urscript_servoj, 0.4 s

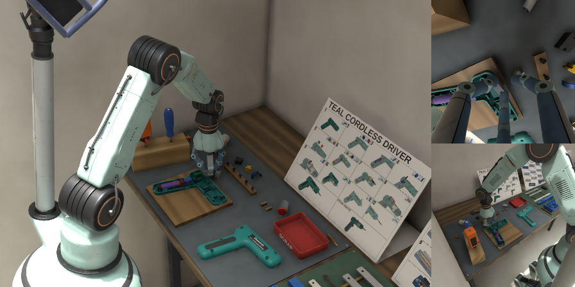R joints -25 27 106 -8 41 85, 410 194 40, -2 -4 -100, 59 -81 2, 24, tips 0 -18 148, 21 12 147, -13 10 147. Torso joints 256. Base. Camera -339 -1124 1263, 41 69 -59, 86 -51 0
servoj([-0.4385, 0.4757, 1.8577, -0.1406, 0.7117, 1.4826])
rq_move(212)
set_thumb([0.000, -0.018, 0.148])
set_index([0.021, 0.012, 0.147])
set_middle([-0.013, 0.010, 0.147])
set_torso([0.256])
set_base([0.000, 0.000, 0.0000])

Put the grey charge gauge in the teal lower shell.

servoj([-0.4440, 0.4638, 1.8700, -0.1615, 0.7018, 1.5131])
rq_move(238)
set_thumb([0.000, -0.013, 0.145])
set_index([0.021, 0.013, 0.147])
set_middle([-0.009, 0.003, 0.144])
